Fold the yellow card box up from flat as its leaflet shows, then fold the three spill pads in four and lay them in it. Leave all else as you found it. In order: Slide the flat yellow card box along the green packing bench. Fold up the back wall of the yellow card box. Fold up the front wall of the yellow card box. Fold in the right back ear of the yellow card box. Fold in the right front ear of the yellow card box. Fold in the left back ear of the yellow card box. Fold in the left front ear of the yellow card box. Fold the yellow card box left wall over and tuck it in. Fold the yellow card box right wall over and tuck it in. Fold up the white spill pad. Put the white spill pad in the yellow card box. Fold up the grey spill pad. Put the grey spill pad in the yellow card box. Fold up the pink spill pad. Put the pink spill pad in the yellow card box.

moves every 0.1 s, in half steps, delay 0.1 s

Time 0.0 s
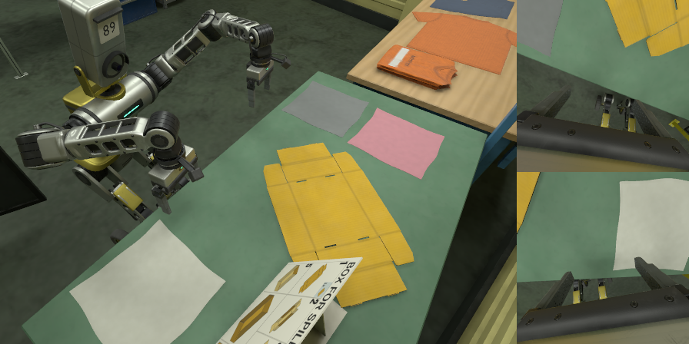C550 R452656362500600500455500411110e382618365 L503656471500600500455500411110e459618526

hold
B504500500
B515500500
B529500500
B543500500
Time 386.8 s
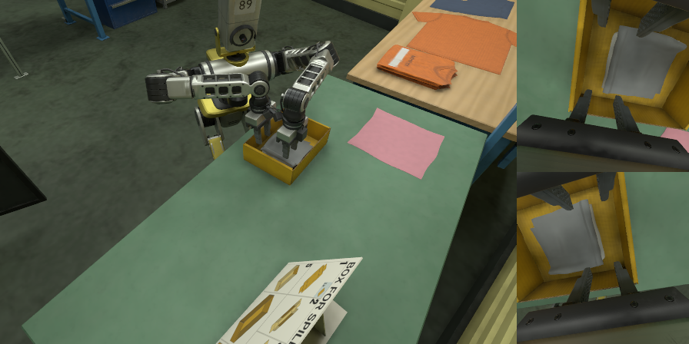C550 R506677442509600498441504420046e429627439 L529677425502600502559497580046e557626489

R507458511497500503500 L507456509495500502500
R504478506 L504476508
hold
hold
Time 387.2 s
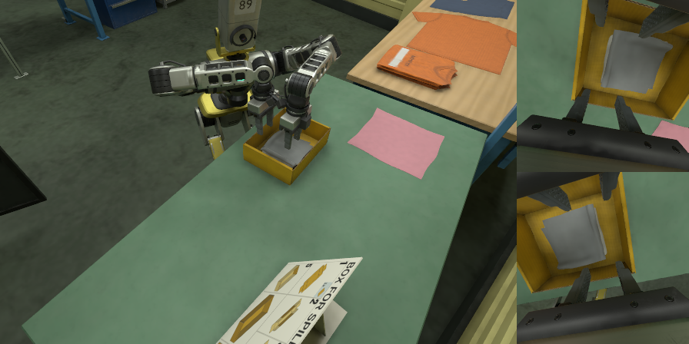C550 R508669443507600495440500420046e432622442 L530669427500600500560500580046e559622492

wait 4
R500502500
hold
hold
hold
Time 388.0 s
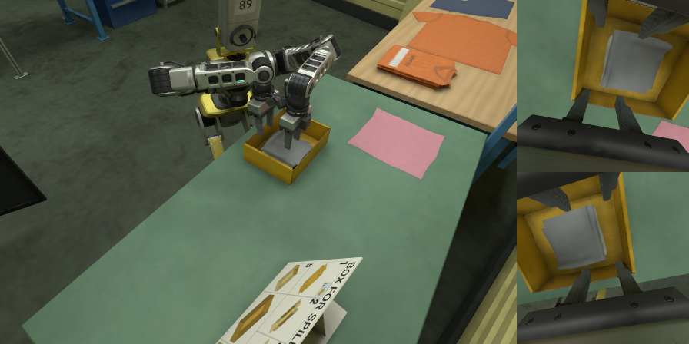C550 R508670443507600495440501420046e432623442 L530669427500600500560500580046e559622492

B500500503
B500500510
L502500501 B500500522
R502500501 B500500533
L504500501 B500500544
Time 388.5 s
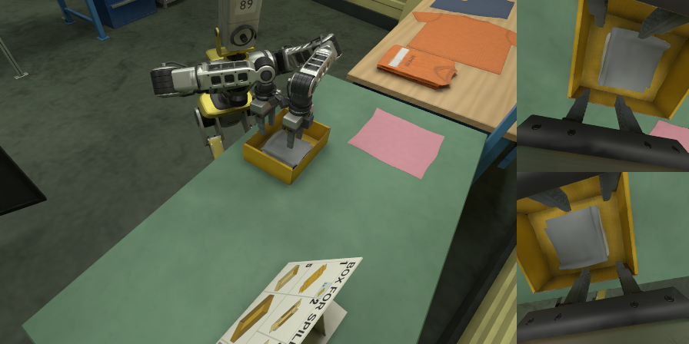C550 R510670444508600496443501418046e435623440 L533669428500600500557500582046e560622495

R502500501 B500500553
R502500501 B500500562
B500500569
L502500501 B500500574
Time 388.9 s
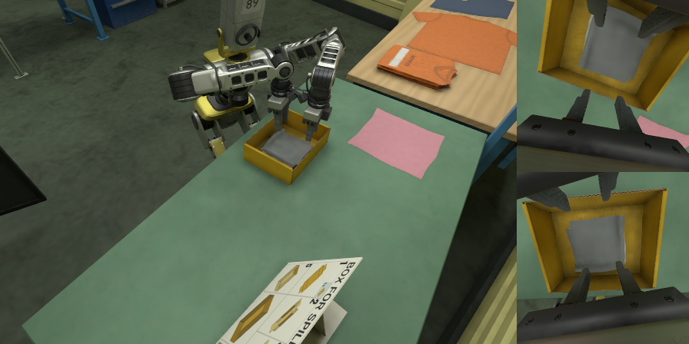C550 R525670451508600497456501410046e451623435 L549670439500600500544500590046e566622508

B500500578
B500500580
B500500580
B500500578
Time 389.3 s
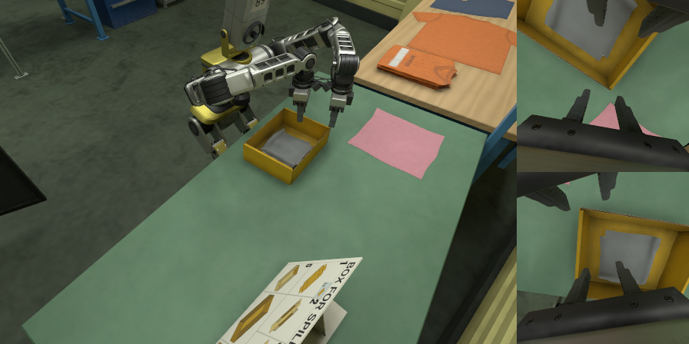C550 R543670464508600499478501403046e475623432 L570670458500600500522500598046e571622530

B500500574
B500500570
B500500563
B500500555
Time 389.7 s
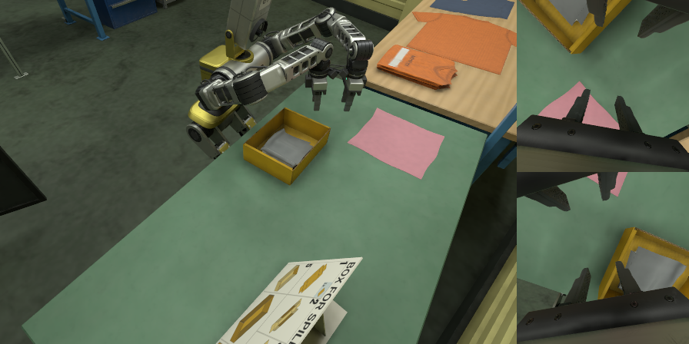C550 R558670481509600501500501400046e498623435 L585670481500600500500500600046e570622552

B500500546
L499500497 B500500536
B500500525
L499500497 B500500513
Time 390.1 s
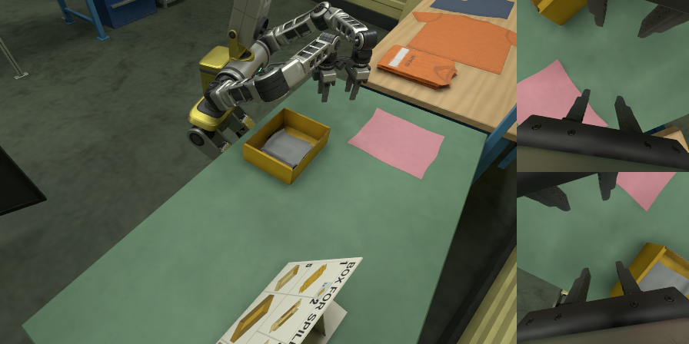C550 R565670494508600502514500401046e512623439 L592669498500600500486500599046e567622565

R499500497 L499500497
hold
hold
hold
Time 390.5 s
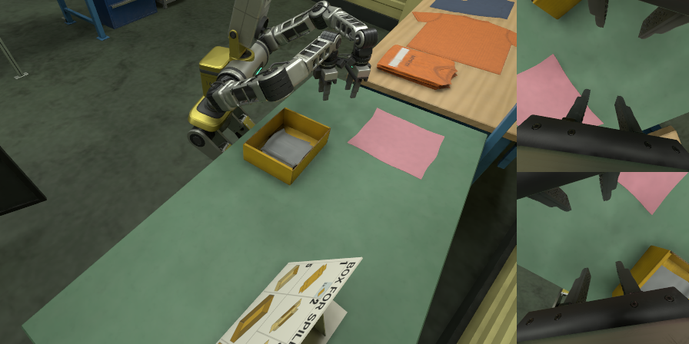C550 R566670495508600502516501401046e514623440 L593669500500600500483500599046e566622566

R501500492500514500497 L516500510501514498497
R502500482500526500495 L529500519499526497500
R504498478501532498500 L535500521499532497500
R503498480501532498500 L535500521499532497496
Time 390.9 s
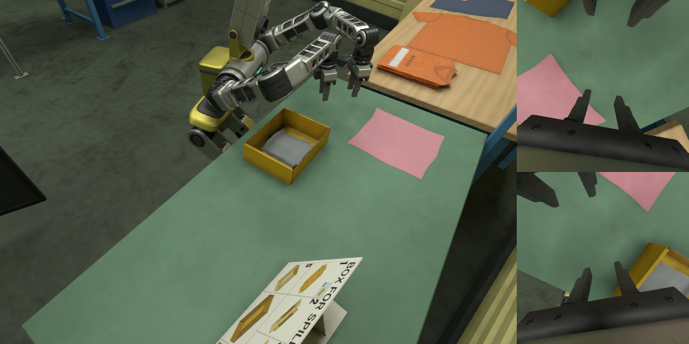C550 R566670494509600501507501400041e513622439 L596669502501600500493500600043e567623568

R503500480500532500500 L535500521499532496500
R505500480500532500495 L533502520499532496500
R505500479500532500500 L532502518501532496500
R505500479501532498500e490492499 L532500518501532498496
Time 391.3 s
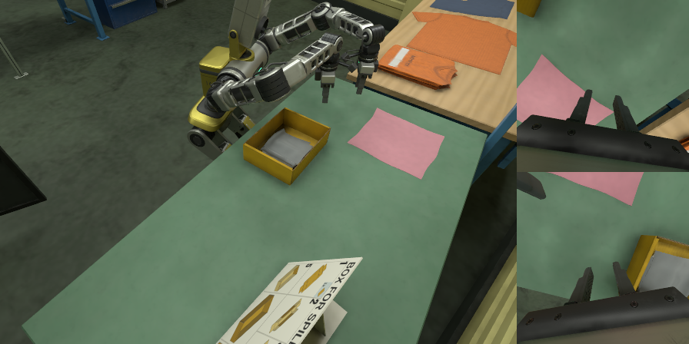C550 R567670489509600499483501401036e512622438 L603670506504600499517501599039e569625570

R507500479501532498500e490490499 L530500517499532497500
R507498481500532500496 L528502516499532496497
R507498481500532500500 L529502514499530496500
R509500482500532500500 L527502514499530497500
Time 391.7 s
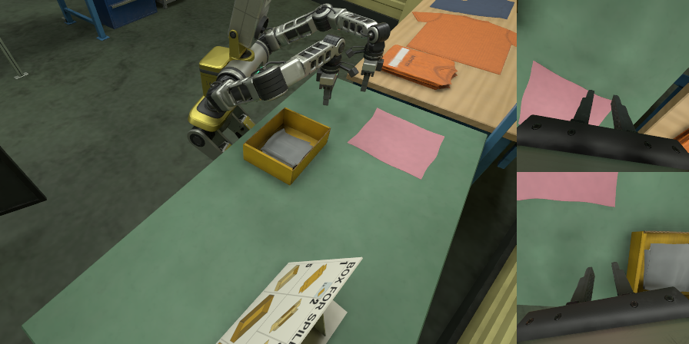C550 R568669485510600497460501408032e510620437 L610670510505600498540500592032e571627572

R509500482501532498500 L525502513499532497500
R508500484501530498495 L524502511501532496496
R510500482500530500500 L523502508501532496500
R512500483500532500500 L521502505499532496500
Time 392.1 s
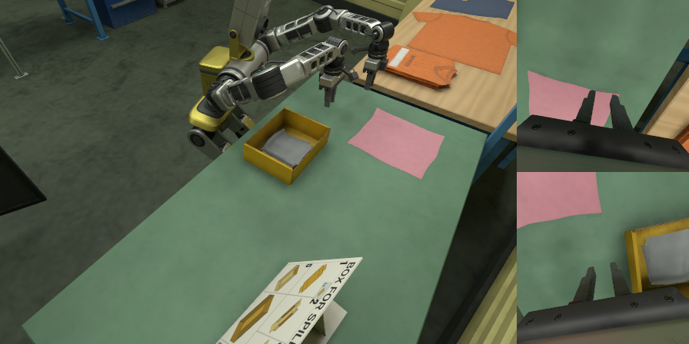C550 R570669481510599496440502420027e509620437 L615670512507600496560499580028e572629573

R512500485500532500500 L520502505499532497500
R511500487501532498496e497492508 L518502504499532497495
R514502486501532496500 L516502502500532494500
R515500486502530494500 L516502502501530492500
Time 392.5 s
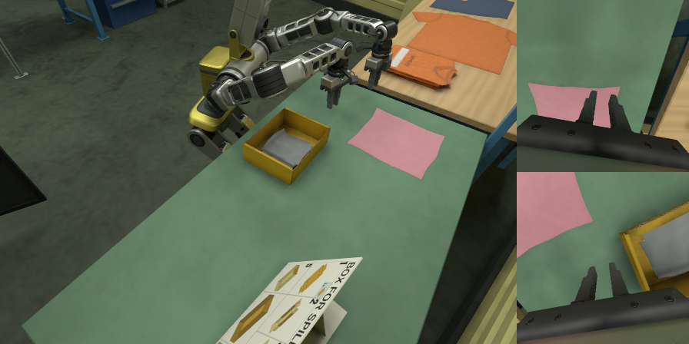C550 R572669478508599494423503437023e509619438 L620671513508600494577498564023e573631573

R515500486501530492500 L515502501503530492500
R515502486501530490496 L513504500503530492496
R515504486501530490500 L513506500501530492500
R518506485501530492500 L513506500501530492500
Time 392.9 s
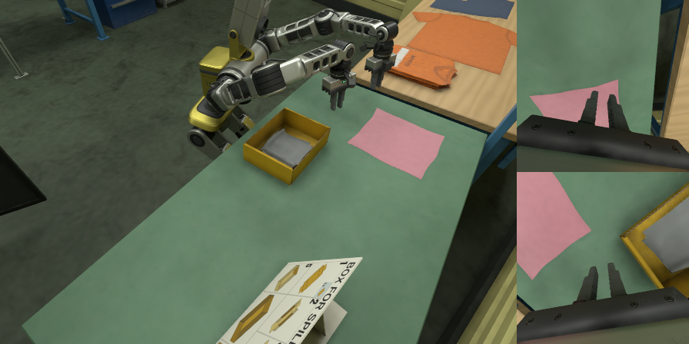C550 R575670475512599493411508456019e509618439 L623671514512599493589493544019e573632573

R520506486503530492500 L512506502501530490500
R520508486503530492496 L511508500501532490497
R518508485501532490500e500494506 L511508500501532492500
R520510486501532492500e500494506 L511510500503530492500
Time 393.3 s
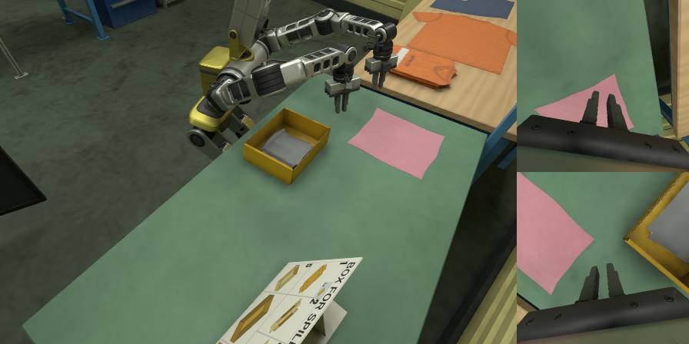C550 R579671471516598491404514477015e509618439 L625673514517598490596486523016e574633576

R520510486501530492500e502498505 L509510499503530492500
R521512484501530492496e505500504 L509512499503530492495
R522512486501530490500e505500504 L511512500501530492500
R522514486503530491500e506502506 L511512498501530492500
